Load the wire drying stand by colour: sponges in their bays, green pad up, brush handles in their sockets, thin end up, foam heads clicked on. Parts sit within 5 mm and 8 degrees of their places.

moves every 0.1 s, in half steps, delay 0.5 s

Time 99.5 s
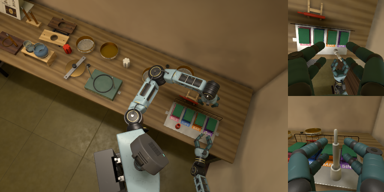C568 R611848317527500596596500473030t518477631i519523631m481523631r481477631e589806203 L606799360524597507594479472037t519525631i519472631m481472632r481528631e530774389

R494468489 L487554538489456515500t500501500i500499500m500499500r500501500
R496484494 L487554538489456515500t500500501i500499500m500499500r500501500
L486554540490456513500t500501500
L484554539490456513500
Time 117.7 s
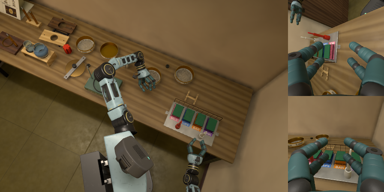C568 R593827307527500596596500473030t518477631i519523631m481523631r481477631e574794185 L520835398536556426437574525049t519533631i519467631m481467631r481533631e457767387

L447514590541524506500
L445514589541524506500
L445516589541524506500
L445516589541524506500
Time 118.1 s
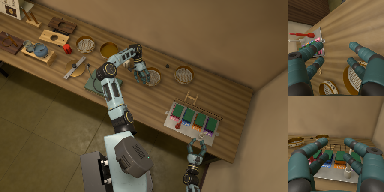C568 R593827307527500596596500473030t518477631i519523631m481523631r481477631e574794185 L511838414524573436441563550049t519533631i519467631m481467631r481533631e459768389

L445518589541526506500
L445518589542526504500
L446520587541524506500
L449520582540522505500
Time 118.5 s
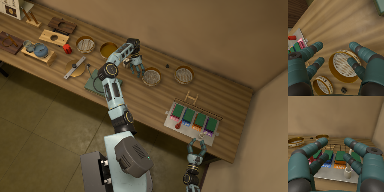C568 R593827307527500596596500473030t518477631i519523631m481523631r481477631e574794185 L502840429514586452447548570049t519533631i519467631m481467631r481533631e461770390

L452522575538520504500
L456524570535520505500
L460528563531518504500
L468530549525514503500
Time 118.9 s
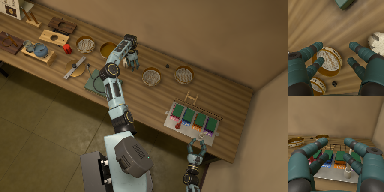C568 R593827307527500596596500473030t518477631i519523631m481523631r481477631e574794185 L493844445506596471458529586049t519533631i519467631m481467631r481533631e463772391

L479532532517510501500
L488522516510504502500
hold
hold
